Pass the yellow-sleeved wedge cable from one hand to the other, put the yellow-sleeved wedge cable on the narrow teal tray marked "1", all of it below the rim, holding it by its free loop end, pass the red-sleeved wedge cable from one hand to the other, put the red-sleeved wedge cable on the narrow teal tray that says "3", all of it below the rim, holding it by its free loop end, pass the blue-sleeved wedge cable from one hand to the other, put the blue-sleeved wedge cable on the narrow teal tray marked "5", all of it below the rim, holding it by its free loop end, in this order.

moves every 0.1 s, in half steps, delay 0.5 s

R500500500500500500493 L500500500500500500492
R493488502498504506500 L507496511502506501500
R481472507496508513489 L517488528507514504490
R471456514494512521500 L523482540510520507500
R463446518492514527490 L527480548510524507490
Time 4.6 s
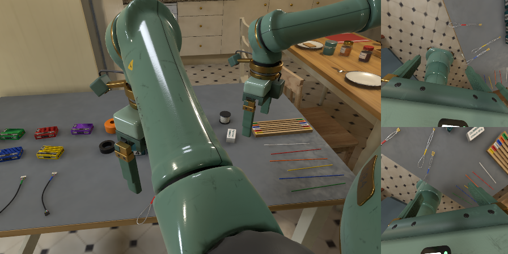C536 R540591376500600499555500583110e610521387 L485578325500600499556500583110e509543261

R460440521491516531500 L531480551510526507500
R458438521488518532489 L531480551512526508489e487482517
R458436521488518532500 L531480551512526508500e483482516
R456436522491518531489 L531478551513526506490e488480519
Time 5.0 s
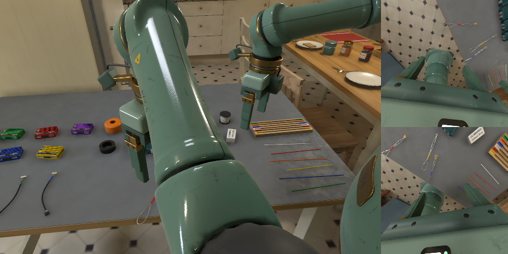C536 R535585378489599496560510579082e612519389 L488576331497600505565499576082e509542262

R456436520491518531500 L531478551513526506500e495480524
R458436521490518533490 L530478553513526506490e497480524
R460436521490518533500 L531480551512524508500e497480524
R460434523491518531490 L533478552512526508490e487472523
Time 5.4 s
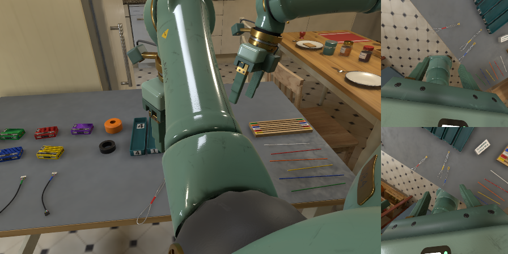C536 R528573382469595492565528570071e617514390 L494572341493599512577498564071e507538266

R460434523491518531500 L533478552513526506500e482468524
R460438521491516531494 L531480551511526505493
R465444519492514527500 L528480546511524505500
R472452517493512523496 L527482542511520505496e498478520
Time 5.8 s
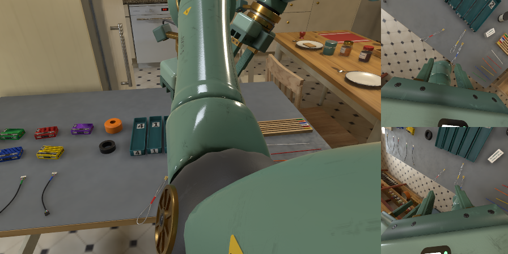C536 R517558388445583491565550557040e620511391 L501567354491597523589497546041e506534271

R478464512495510517500 L521486534509516505500e495480515
R483472509496508513500 L515488525507514504500e498484512
R488480507497506510500 L510492516
L505496506502504501500
